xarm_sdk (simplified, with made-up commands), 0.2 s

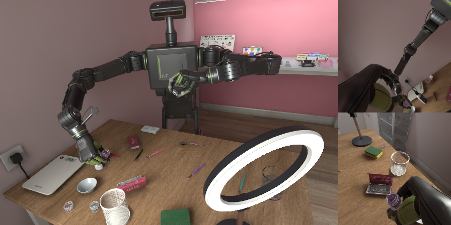R 597 -242 110, -32 40 -86, 94 27 -22, 3, tips 15 28 124, 18 46 123, 6 46 60, -10 44 56, -22 42 50. L 449 41 333, 8 -68 -73, 16 73 -66, 20, tips 16 -30 124, 24 -68 125, 5 -63 124, -10 -43 56, -22 -42 51. Base. Camera 1202 111 621, -89 -12 -45, -10 99 -8
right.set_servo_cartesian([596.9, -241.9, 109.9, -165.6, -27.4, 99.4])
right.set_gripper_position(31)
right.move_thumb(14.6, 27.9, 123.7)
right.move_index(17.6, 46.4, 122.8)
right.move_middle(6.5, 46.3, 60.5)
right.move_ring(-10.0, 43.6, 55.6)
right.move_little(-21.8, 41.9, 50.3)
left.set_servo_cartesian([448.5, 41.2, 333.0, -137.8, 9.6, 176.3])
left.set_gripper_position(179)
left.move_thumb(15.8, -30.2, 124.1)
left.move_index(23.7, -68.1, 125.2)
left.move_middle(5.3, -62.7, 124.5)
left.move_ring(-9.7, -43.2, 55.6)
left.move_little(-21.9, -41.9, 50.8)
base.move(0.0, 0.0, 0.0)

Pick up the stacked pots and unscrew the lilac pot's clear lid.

right.set_servo_cartesian([618.5, -284.6, 89.7, -169.5, -27.2, 95.6])
right.set_gripper_position(0)
right.move_thumb(16.6, 53.9, 115.2)
right.move_index(21.6, 27.4, 111.9)
right.move_middle(6.9, 45.4, 62.2)
right.move_ring(-10.1, 43.2, 55.9)
right.move_little(-22.2, 41.9, 50.1)
left.set_servo_cartesian([448.6, 41.2, 333.0, -137.7, 9.6, 176.3])
left.set_gripper_position(45)
left.move_thumb(20.2, -64.1, 109.1)
left.move_index(20.7, -45.9, 117.2)
left.move_middle(5.3, -50.5, 119.1)
left.move_ring(-9.8, -43.4, 55.4)
left.move_little(-21.2, -41.1, 50.7)
base.move(0.1, 0.0, 0.0)
